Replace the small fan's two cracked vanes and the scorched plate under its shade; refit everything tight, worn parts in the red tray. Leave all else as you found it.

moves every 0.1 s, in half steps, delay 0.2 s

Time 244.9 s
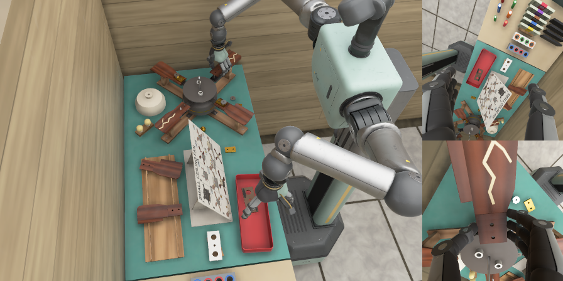C556 R501844584501600499579499439049t500465645i523532647m500532647r477532647e559734610 L536766369500600500412500453126t500576645i523426647m500426647r477426647e603688340

R534498381
R534498381t500515497i500494499m500487498r500492499
R536500381498498499500i500496499m500483497r500495499e440508460
R533498386t500510498m500485497e435506450
R531500385500498500500t500508499i500499500m500486498r500499500e429508441
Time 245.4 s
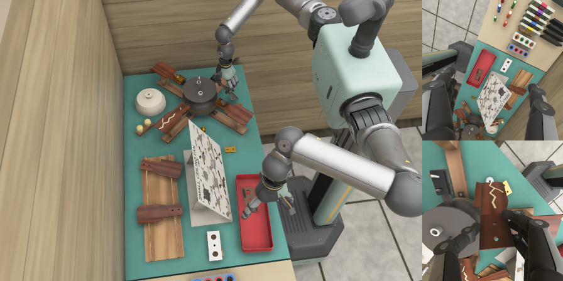C556 R509844556501600499580499440049t500470644i523524646m500537647r477524646e550736605 L536766369500600500412500453126t500576645i523426647m500426647r477426647e603688340

R533504389500496500500t500506499i500501500m500487498r500501500
R530510401t500506499i500502500r500502500
R524516416t500506499m500489498r500501500
R516514443t500506499i500504501m500488498
R510512465t500509499i500504502m500487498r500493498
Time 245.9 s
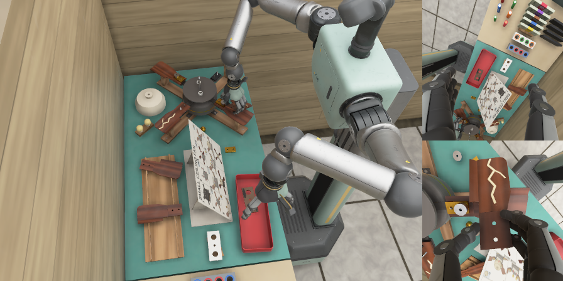C556 R518845524502600500582498442049t500468645i523522644m500535647r477526646e530740586 L536766368500600500412500453126t500576645i523426647m500426647r477426647e603688340

R504506484t500512498i500503503m500487498r500489497
Rt500514497r500487497
Ri500505503
Rt500514497r500492498
Rt500513497i500506503m500489498r500493498
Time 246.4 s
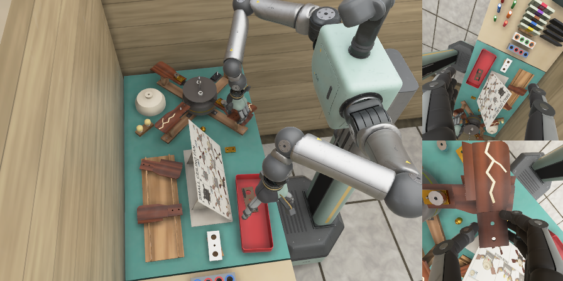C556 R520847517502600501582498442049t500466645i523520643m500533647r477529647e527742581 L536766368500600500412500453126t500576645i523426647m500426647r477426647e603688340

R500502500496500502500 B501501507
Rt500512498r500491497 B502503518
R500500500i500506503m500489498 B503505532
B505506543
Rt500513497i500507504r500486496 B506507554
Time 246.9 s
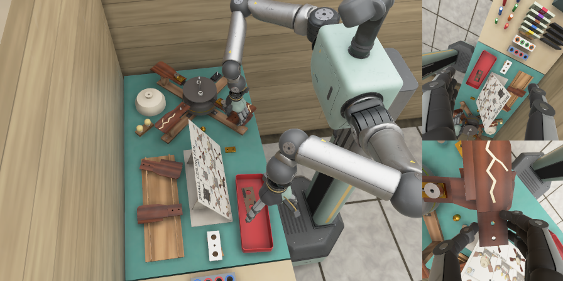C556 R519848513502600500584498445049t500466645i523520643m500533647r477531647e524742578 L540766365500600500413500450126t500576645i523426647m500426647r477426647e606688339

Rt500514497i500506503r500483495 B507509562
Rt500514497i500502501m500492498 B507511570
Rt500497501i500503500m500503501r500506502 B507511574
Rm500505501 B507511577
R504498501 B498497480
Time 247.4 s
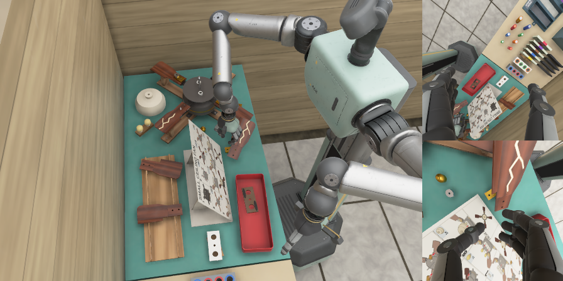C556 R510848482502600499594498465028t500478643i523526646m500523645r477517643e503742552 L564766343500600500427500432126t500576645i523426647m500426647r477426647e633688333

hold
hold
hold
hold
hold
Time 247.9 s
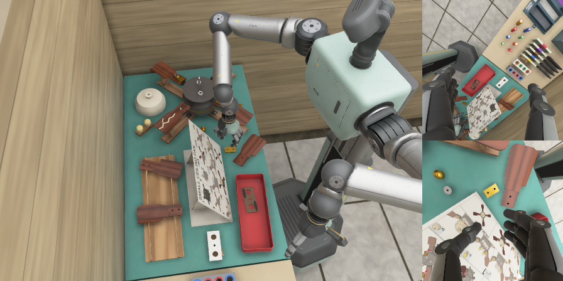C556 R511848486502600499593498464040t500470645i523528646m500528646r477528647e503742551 L563765346500600499426500433126t500576645i523426647m500426647r477426647e635687333

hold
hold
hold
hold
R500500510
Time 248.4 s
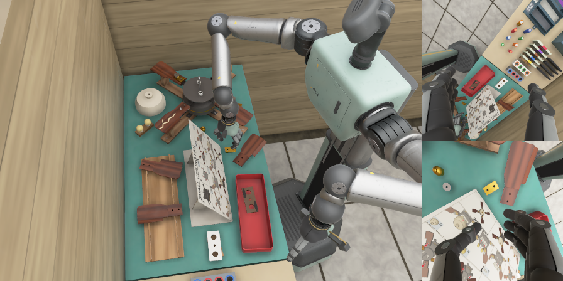C556 R511847481502600500594498465040t500470645i523528646m500528646r477528647e501742548 L564767342500600501426501432126t500576645i523426647m500426647r477426647e636688333

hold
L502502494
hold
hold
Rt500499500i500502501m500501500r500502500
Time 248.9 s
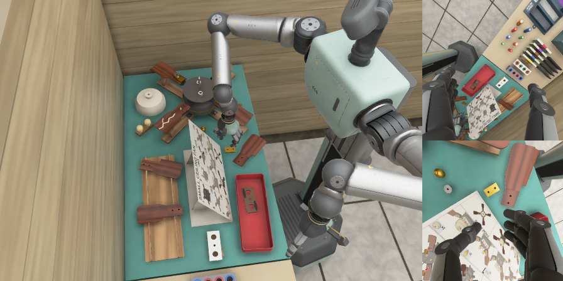C556 R511848483502600499594498465040t500470645i523528646m500528646r477528647e501742548 L563766344500600500426500432126t500576645i523426647m500426647r477426647e636688333

Rt500491503i500512502m500509503r500513502
Rt500476504i500534503m500522503r500534502
Rt500464502i500559490m500536501r500559490
Rt500465499i500553485m500535498r500553486
Rt500475497i500535485r500538483
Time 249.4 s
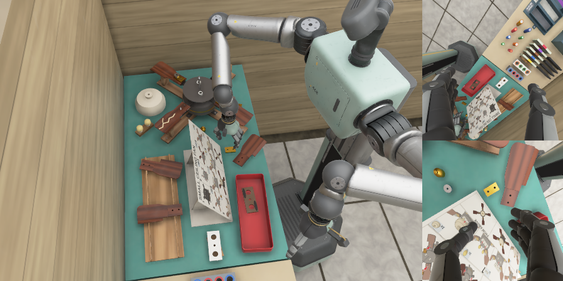C556 R511848483502600499594498465068t500457649i523551650m500543650r477551650e501742548 L564766344500600500426500433126t500576645i523426647m500426647r477426647e636688333

Rt500485496i500517490m500512497r500519488
Rt500492497i500509494r500511492
Ri500507494
Rt500500499m500498500
R503500502t500505499m500494500
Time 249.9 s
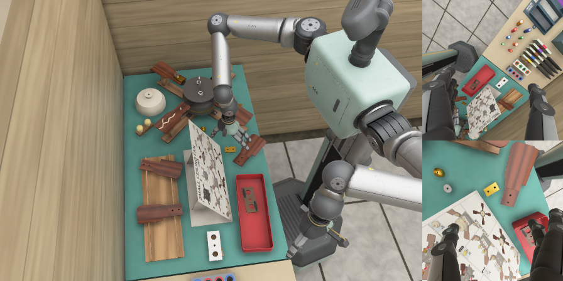C556 R511848483502600499594498465126t500426646i523599632m500573647r477602630e501742548 L564766344500600500426500433126t500576645i523426647m500426647r477426647e636688333

R506502502t500508500m500491500
R509506501500502500500t500510500m500490500
R510510503500504500500t500510500m500490500
R512514504500506500500t500508499m500490499
R515516503499506502500t500507499m500489499
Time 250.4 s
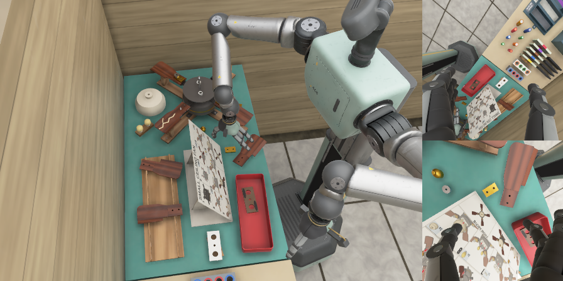C556 R512849483502600499593498463106t500436646i523602629m500561647r477601631e501743548 L564766344500600500426500433126t500576645i523426647m500426647r477426647e636688333

R520518502499508502500t500506500m500489500
R525522503500508500500t500507500m500489499
R526526504500510500500t500507500m500489495
R528530505499512502500t500508500m500489490
R531534505499512502500t500509499m500495493
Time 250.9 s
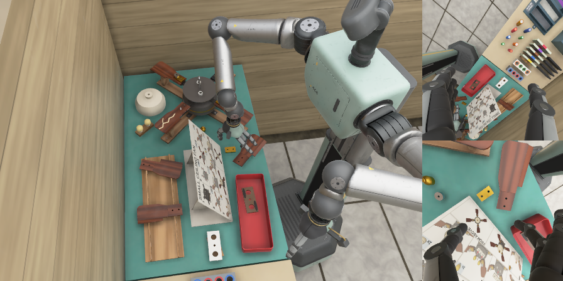C556 R517854483502600499590498457083t500445645i523602629m500545646r477601631e502747548 L564766344500600500426500433126t500576645i523426647m500426647r477426647e636688333

R534536505502512501500t500509496m500497494
R534536505502514501500t500509493
R531536505499514502500t500509490
R528536505499512502500t500505499m500496499r500501499
R526534504500510500500t500497504m500500501
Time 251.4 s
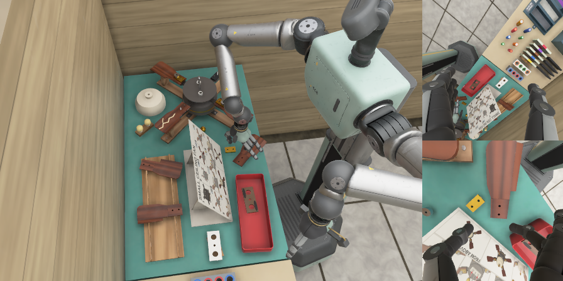C556 R525865485500600500584500446059t500459639i523602629m500536636r477601631e504756546 L564766344500600500426500433126t500576645i523426647m500426647r477426647e636688333

R524532505500508500500t500501498m500501500e504520488
R519530504500506500500t500503498m500498500
R518526503500506500500t500500498m500501500r500502498
R513522502500506500500t500501497m500501501r500503497
R510520503t500501496m500502500
